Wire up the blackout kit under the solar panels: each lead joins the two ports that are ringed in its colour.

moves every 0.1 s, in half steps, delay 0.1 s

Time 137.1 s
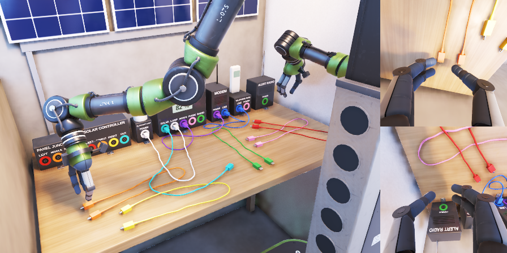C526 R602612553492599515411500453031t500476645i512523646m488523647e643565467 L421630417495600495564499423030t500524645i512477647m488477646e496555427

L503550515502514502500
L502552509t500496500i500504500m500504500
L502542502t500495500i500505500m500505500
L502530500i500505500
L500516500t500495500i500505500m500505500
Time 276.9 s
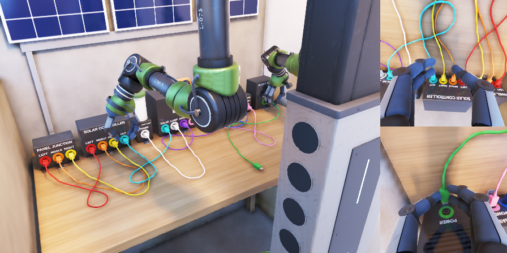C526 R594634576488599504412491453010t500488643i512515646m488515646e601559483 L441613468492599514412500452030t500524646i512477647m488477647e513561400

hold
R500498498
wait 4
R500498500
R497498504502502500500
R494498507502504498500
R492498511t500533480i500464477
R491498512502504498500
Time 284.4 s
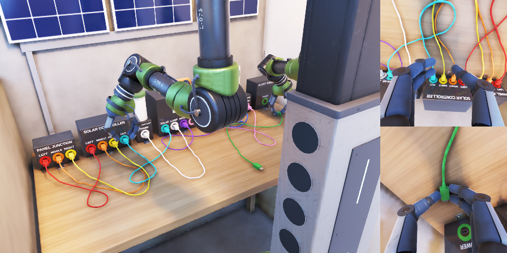C526 R599641565499600506400500495015t500486643i512518647m488518647e600560479 L441613468492599515412500452030t500524646i512477647m488477647e513561400

Rt500492501i500505500m500505500
R500496498i500504500m500503500
R500492498t500494502
R500478498t500496502
R500464498
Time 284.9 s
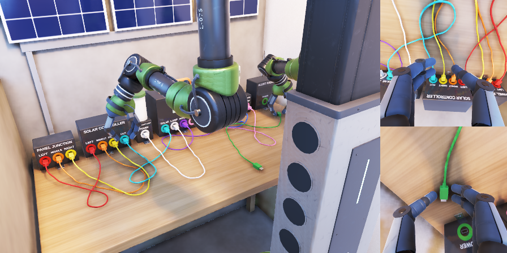C526 R599640565499600506400500494028t500478645i512523647m488522647e600560479 L441613468492599515412500452030t500524646i512477647m488477647e513561400

R500446498
R500440498
R500452498
hold
hold
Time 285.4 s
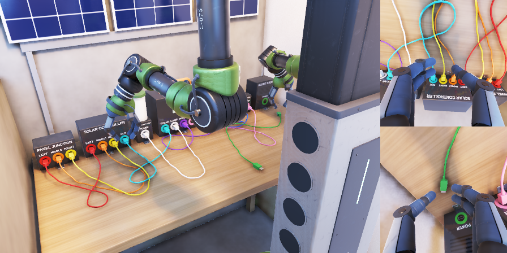C526 R599631564499600506400500494030t500476646i512523647m488522647e601560477 L441613468492599515412500452030t500524646i512477647m488477647e513561400

hold
hold
R499486496502510498500
R497476493502520498500
R497486493502526498500
R499506496500522500500
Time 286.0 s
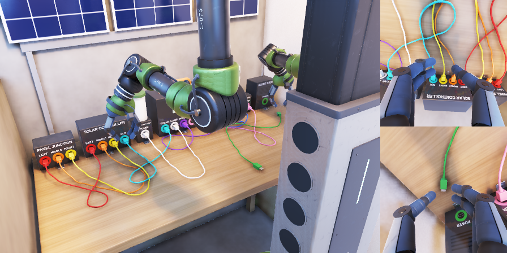C526 R599629564500600507400500498030t500476646i512523647m488522647e601560477 L441613468492599515412500452030t500524646i512477647m488477647e513561400

R498516498500514500500
hold
hold
hold
hold
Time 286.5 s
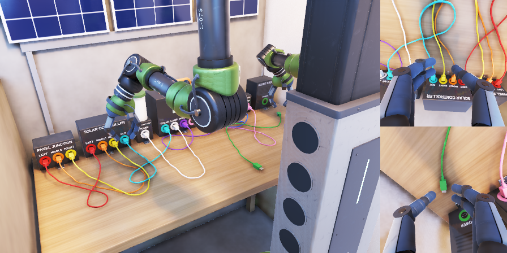C526 R598630564501600507400500509030t500476646i512523647m488522647e600560478 L441613468492599515412500452030t500524646i512477647m488477647e513561400

R500518498500502500500
R500538498500502502500
R500554498
R500554498t500505500i500495500m500495500
R503544496t500506500i500494500m500494500
R503530496t500506500i500494500
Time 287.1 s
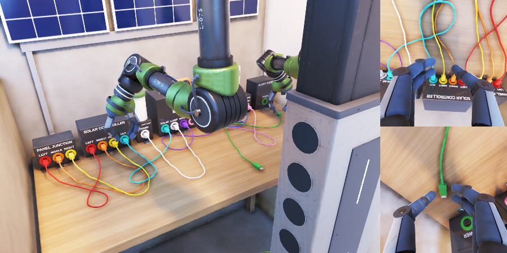C526 R598637564500600507400500509028t500477646i512523647m488522647e600559480 L441613468492599515412500452030t500524646i512477647m488477647e513561400

R500516498t500506500i500494500m500494500
R500508498t500506500i500494500m500494500
Rt500506500i500494500m500494500
Rt500502499i500498499m500498499
Rt500518491i500486494m500486494
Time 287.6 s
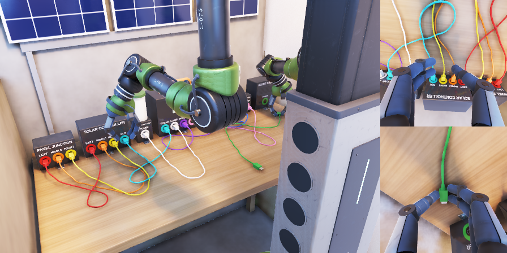C526 R598641564500600507400500509014t500484647i512515647m488515648e600559481 L441613468492599515412500452030t500524646i512477647m488477647e513561399

R502500498t500533480i500474487m500474487
R500492498t500541470i500466481m500466480
R500482498t500539472i500466481
R500468498t500534478i500469484m500469483
R500456498t500527484i500473487m500473486
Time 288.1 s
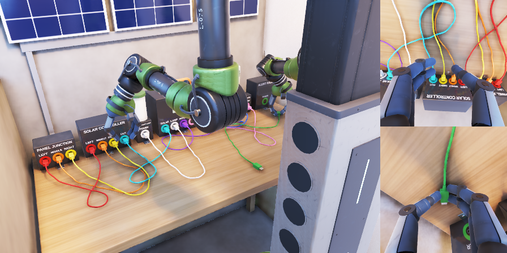C526 R598641564500600507400500510009t500489643i512514646m488514647e600559481 L441613468492599515412500452030t500524646i512477647m488477647e513561400

R500454498t500526485i500477488m500475487
R500458498
R500470498
hold
hold
